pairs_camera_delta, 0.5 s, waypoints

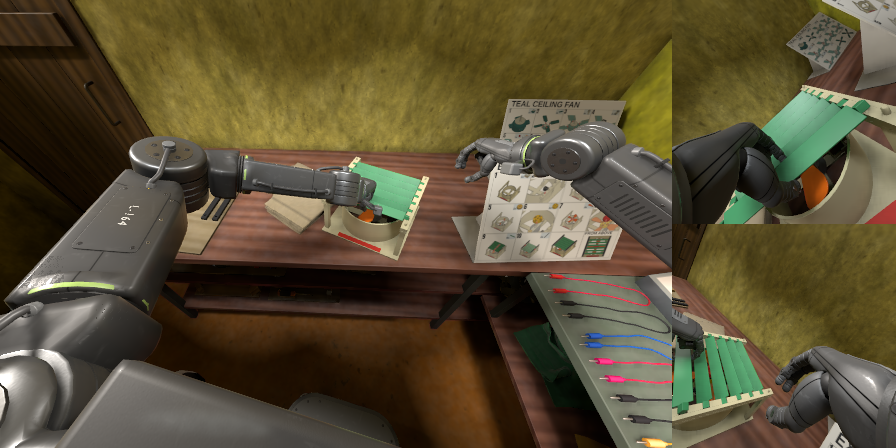R 296 -120 538, -19 42 89, -19 -90 38, 25, tips 13 20 104, 20 58 105, 6 58 105, -9 34 55, -18 33 50. L 89 -58 675, 11 50 86, -46 79 -40, 12, tips 13 -22 104, 12 -57 105, 6 -37 57, -9 -35 50, -18 -34 45. Base. Head 14 49. Camera 1416, 0 -66 -75

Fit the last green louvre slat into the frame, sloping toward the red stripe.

R: position x=+0 y=+0 z=+0 rotation rx=+0.0 ry=+0.1 rz=+0.0 grip=+1 thumb thumb_x=+0 thumb_y=+0 thumb_z=+0 index index_x=+0 index_y=+0 index_z=+0 middle middle_x=+0 middle_y=+0 middle_z=+0 ring ring_x=+0 ring_y=+0 ring_z=+0 little little_x=-1 little_y=+0 little_z=-1 | L: position x=+2 y=+3 z=+2 rotation rx=-0.3 ry=+0.4 rz=-0.4 grip=-12 thumb thumb_x=+0 thumb_y=-4 thumb_z=-1 index index_x=+0 index_y=+4 index_z=-1 middle middle_x=+0 middle_y=+0 middle_z=+1 ring ring_x=+0 ring_y=+0 ring_z=+0 little little_x=+1 little_y=+0 little_z=+0 | base forward=+0 left=+0 turn_left=+0.0 | head pan=-0.1 tilt=+0.0
